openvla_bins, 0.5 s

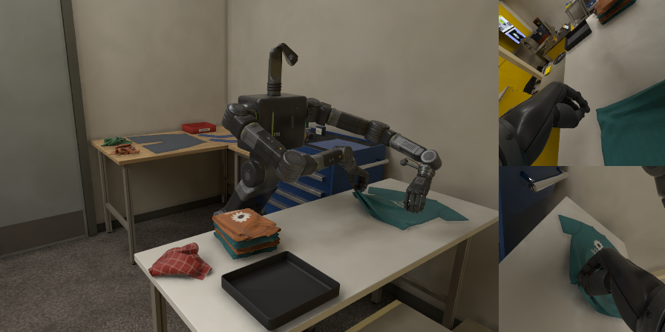R 492 108 1729, 4 95 32, 88 -18 44, 0, tips 15 50 120, 17 57 125, 3 55 125, -13 50 121, -27 52 109. L 655 175 1519, -7 97 23, 67 -12 73, 0, tips 14 -54 119, 25 -51 123, 3 -50 125, -13 -52 122, -27 -54 109. Base. Camera 1482, 2 -96 -29

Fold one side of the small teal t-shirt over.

128 128 128 128 128 128 1 128 128 128 128 128 128 128 128 128 128 128 128 128 128 128 122 131 133 133 135 125 42 130 136 128 127 121 128 129 122 127 128 120 128 128 120 128 128 128 128
